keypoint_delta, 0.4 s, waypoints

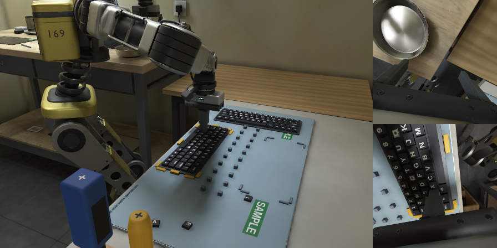R 53 422 864, 0 100 0, -91 0 42, 0. L -175 217 1403, 0 100 0, 98 0 -19, 110. Base. Camera 452, 0 43 90, 100 0 0

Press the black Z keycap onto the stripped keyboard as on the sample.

R496488466516500492483500508 L501500500500500500500499500 B500500500
